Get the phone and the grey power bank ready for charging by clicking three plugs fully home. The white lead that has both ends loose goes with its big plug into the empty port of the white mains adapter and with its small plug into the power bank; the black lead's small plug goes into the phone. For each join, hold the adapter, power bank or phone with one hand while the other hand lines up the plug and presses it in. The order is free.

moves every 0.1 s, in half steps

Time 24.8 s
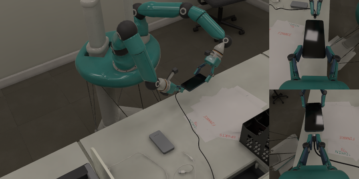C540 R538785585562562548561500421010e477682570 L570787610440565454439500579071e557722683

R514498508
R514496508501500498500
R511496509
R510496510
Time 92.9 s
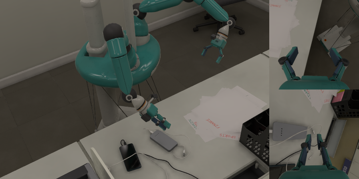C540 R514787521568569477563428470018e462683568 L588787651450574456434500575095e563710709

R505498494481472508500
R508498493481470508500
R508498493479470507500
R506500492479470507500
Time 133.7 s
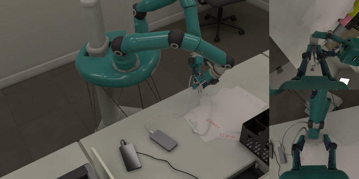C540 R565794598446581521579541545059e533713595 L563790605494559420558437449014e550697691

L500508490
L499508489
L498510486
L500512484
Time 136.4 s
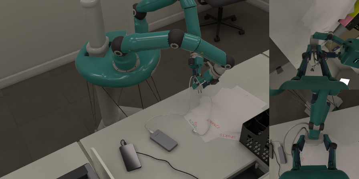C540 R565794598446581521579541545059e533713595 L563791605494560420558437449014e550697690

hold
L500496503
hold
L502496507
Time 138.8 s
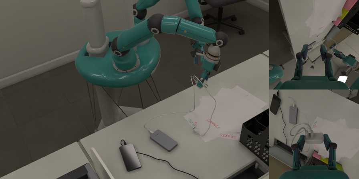C540 R561753559472596492548521585059e510685588 L569773629494559420558436449040e547683714

R475450455497468495500
R472452455497468498500
R466454456497466500500
R462458455495466503500
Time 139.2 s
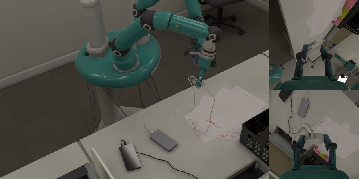C540 R555743549478596484526522594059e502680587 L569773629494559420558436449040e547683714

R456460452495466506500
R452460452497466510500
R447462451494466513500
R447464451493466515500
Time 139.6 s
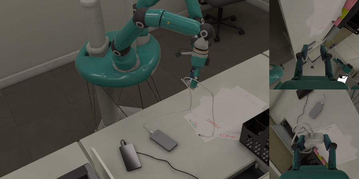C540 R545735538476594475498526597059e495676586 L569773629494559420558436449040e547683714

R447466451494466513500
R447466451496466515500
R447468448496466515500
R448472446497466513500
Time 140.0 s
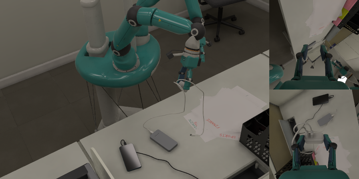C540 R533728526474590465470527592059e488673585 L569773629494559420558436449040e547683714

R447476445499468514500
R445480444499470517500
R447486448502474517500
R447488451504476518500
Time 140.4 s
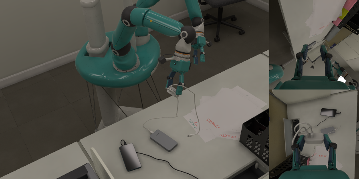C540 R522725514472587459447522582059e482673584 L569773629494559420558436449040e547683714

R446490449505476519500
R443494450508476519500
R443498450509478520500
R444502448509480520500
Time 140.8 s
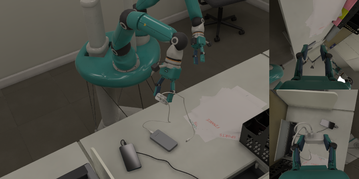C540 R509724502467585459431508572059e481675580 L569773629494559420558436449040e547683714

R445502447509480520500
R445502447509478520500
R445502447509478520500
R445502447508478519500
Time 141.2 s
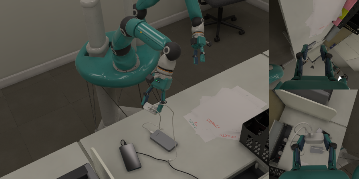C540 R497725490461583460420491560059e481681573 L569773629494559420558436449040e547683714

R444502445508478519500
R448506446508480519500
R456516452508484516500
R464526459504490511500
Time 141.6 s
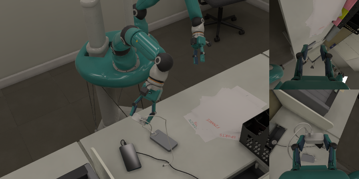C540 R486728478456580459415476546059e481688566 L569773629494559420558436449040e547683714

R473534466502494507500
R480538474500496503500
R486542479499498502500
R488546483
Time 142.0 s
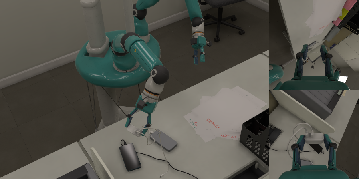C540 R482735472454579459414473543059e480694562 L569773629494559420558436449040e547683714

R485546483
R479546491
R469552501
R461554507
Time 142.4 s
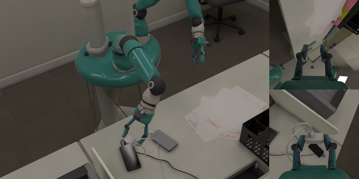C540 R477748469454578458414473543059e478695560 L569773629494559420558436449040e547683714

R456554514
R464542513
R483520509
hold
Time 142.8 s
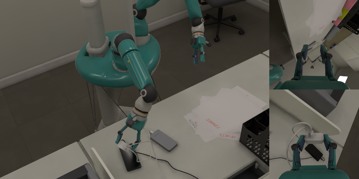C540 R470758472454578458414473543059e473693561 L569773629494559420558436449040e547683714

hold
hold
hold
R494500501
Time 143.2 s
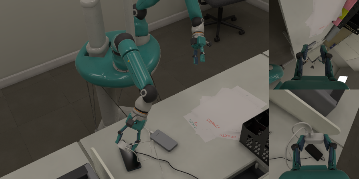C540 R470758472454578458414473543059e473693561 L569773629494559420558436449040e547683714

R479522507
R460544512
R453556514
R453556514
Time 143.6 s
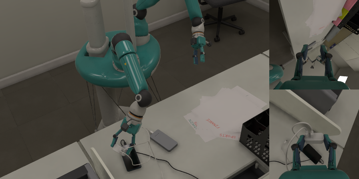C540 R463767474454578458414473543059e470692561 L569773629494559420558436449040e547683714

R458556515499500502500
R461558517
R463560521
R463560524501500498500
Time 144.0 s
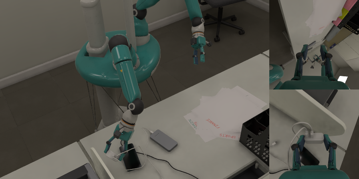C540 R454780477453578458414472544059e466694559 L569773629494559420558436449040e547683714

R467560525
R470560525
R470560525
R470558522
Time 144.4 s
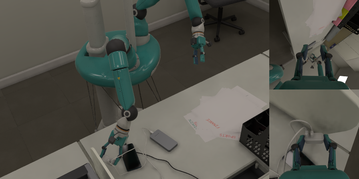C540 R447794483454578458414473543059e463698557 L569773629494559420558436449040e547683714

R474548517
R482534514
R491516508
hold
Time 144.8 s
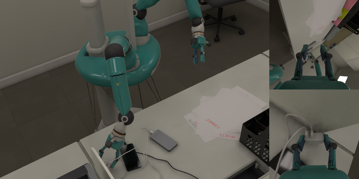C540 R443803486454578458414473543059e461701555 L569773629494559420558436449040e547683714

hold
hold
hold
hold
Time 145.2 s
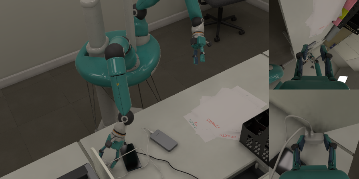C540 R443803486454578458414473543059e461701555 L569773629494559420558436449040e547683714

hold
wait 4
R498504499499500504500
R498508496498500509500
R499510494497500510500
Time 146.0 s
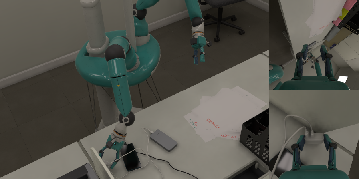C540 R443804485452577458415470544059e462703554 L569773629494559420558436449040e547683714

R499510494494500511500
R498508496494500511500
R498508496495500509500
R499508494495500509500
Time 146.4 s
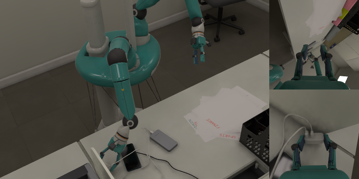C540 R442806484446571455418465545059e464707552 L569773629494559420558436449040e547683714

R499508494495502509500
R498508496
R497508498499500502500
R497504500
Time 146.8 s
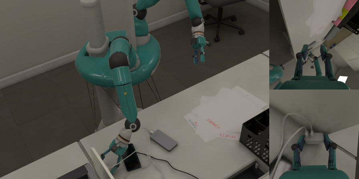C540 R442809483442568454419463546059e465711551 L569773629494559420558436449040e547683714

hold
hold
R497500500500500500510
hold
hold
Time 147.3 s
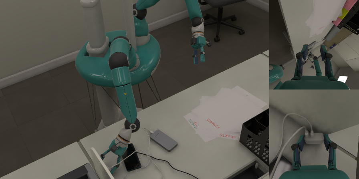C540 R442809483442567453419463546060e465711551 L569773629494559420558436449040e547683714

R500498500
hold
hold
hold
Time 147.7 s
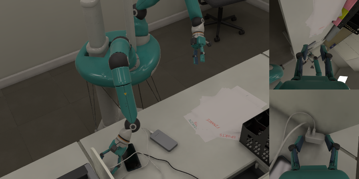C540 R442809483442567454419463546069e465711551 L569773629494559420558436449040e547683714

hold
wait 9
R505490507
R509480515
R509476525
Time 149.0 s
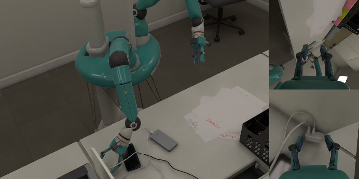C540 R443807484443567453419463546069e465709552 L569773629494559420558436449040e547683714

R504476534
R501474541
R501470547
R506464551
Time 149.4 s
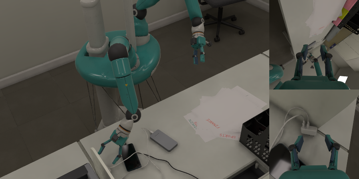C540 R444801493443567453419463546069e465700556 L569773629494559420558436449040e547683714

R512458553
R522448556
R530440559
R533434562
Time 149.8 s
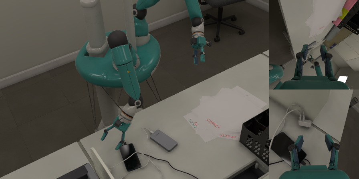C540 R448791506443567453419463546069e466688564 L569773629494559420558436449040e547683714

R533432562
R534432560
R535436558
R532442553
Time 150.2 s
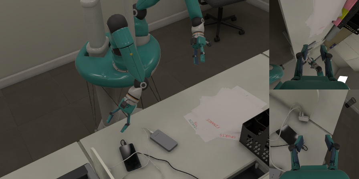C540 R456776519443567453419463546069e466675576 L569773629494559420558436449040e547683714

R525450545
R518462535
R514472524
R507484511
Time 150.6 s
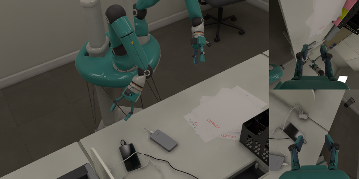C540 R461767528443567453419463546069e465669584 L569773629494559420558436449040e547683714

hold
hold
hold
R499498502
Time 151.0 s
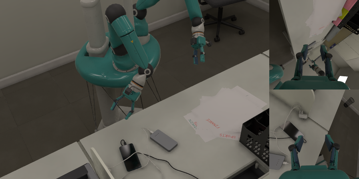C540 R461767528443567454419463546069e465669585 L569773629494559420558436449040e547683714

hold
hold
hold
hold
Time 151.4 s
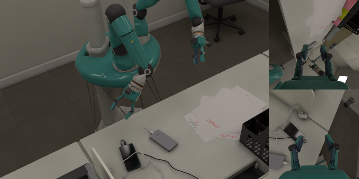C540 R461767528442567454419463546069e465669585 L569773629494559420558436449040e547683714

hold
hold
hold
hold
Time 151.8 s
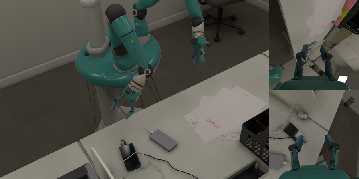C540 R461767528442567454419463546069e465669585 L569773629494559420558436449040e547683714

done
